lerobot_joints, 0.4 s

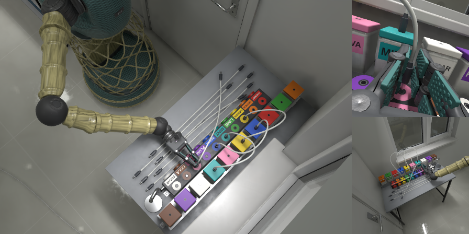R joints 108 43 41 103 -17 63 134, 954 -297 121, 100 -6 1, -6 -100 -1, 14. Torso joints 563. Base. Camera 1115 -548 1630, -23 22 -95, 74 67 -2
{"j1.pos": 108.3, "j2.pos": 43.1, "j3.pos": 41.1, "j4.pos": 102.5, "j5.pos": -16.8, "j6.pos": 62.9, "j7.pos": 134.1, "grip.pos": 12, "t1.pos": 562.8, "forward.pos": 0.0, "left.pos": 0.0, "turn_left.pos": 0.0}

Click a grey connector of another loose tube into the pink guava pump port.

{"j1.pos": 106.5, "j2.pos": 42.8, "j3.pos": 41.1, "j4.pos": 101.5, "j5.pos": -17.9, "j6.pos": 63.0, "j7.pos": 135.2, "grip.pos": 0, "t1.pos": 562.8, "forward.pos": -0.1, "left.pos": 0.0, "turn_left.pos": 0.0}
